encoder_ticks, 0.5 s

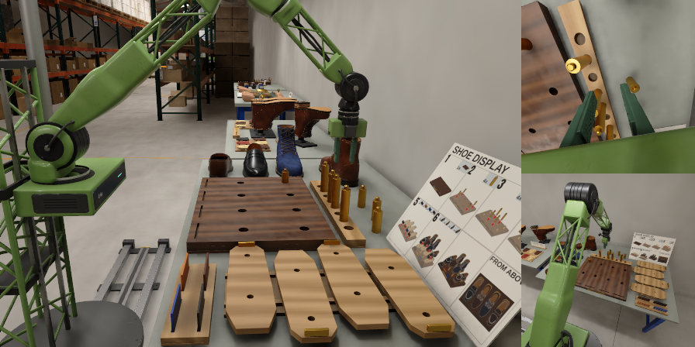R joints -1 44 91 4 45 -92, 932 26 142, 0 5 -100, 100 0 0, 40. Torso joints 595. Base. Camera 575 -1166 467, 7 95 -29, 100 -7 1
2038,2552,3080,2097,2563,998,40,595,0,0,2048

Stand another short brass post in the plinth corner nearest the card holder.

2059,2618,2995,2052,2578,1009,40,595,0,0,2048
